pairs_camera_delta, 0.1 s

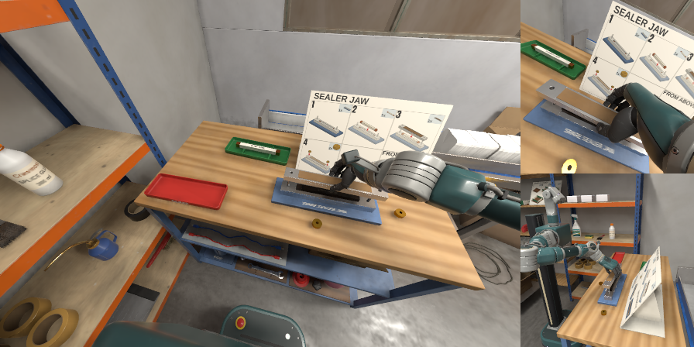R 222 24 524, -28 54 79, 23 -77 60, 34, tips 17 23 124, 21 73 125, 4 72 125, -13 71 122, -28 71 109. Base. Camera 523, 0 -66 -75

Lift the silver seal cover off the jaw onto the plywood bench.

position x=+26 y=+6 z=-26 rotation rx=+0.0 ry=+0.1 rz=+0.1 grip=-15 thumb thumb_x=+2 thumb_y=+32 thumb_z=-12 index index_x=+0 index_y=-19 index_z=-5 middle middle_x=+0 middle_y=-10 middle_z=-3 ring ring_x=+1 ring_y=-6 ring_z=-2 little little_x=+0 little_y=+0 little_z=+0 | base forward=+0 left=+0 turn_left=+0.0
